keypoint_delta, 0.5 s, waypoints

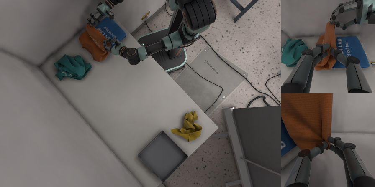R -299 1165 555, -71 21 -67, -14 -98 -15, 0, tips 0 -8 144, 12 6 147, -12 7 146. L -202 1163 434, -71 48 52, 67 21 71, 0, tips 0 12 145, 12 -3 147, -12 -5 147. Base. Camera 1322, 0 99 10, 100 0 0

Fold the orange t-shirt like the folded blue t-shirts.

R501501500500500501499500501t500526484i500475486m500478488 L501502500500498500500499500t500472484i500522487m500524487 B500500500
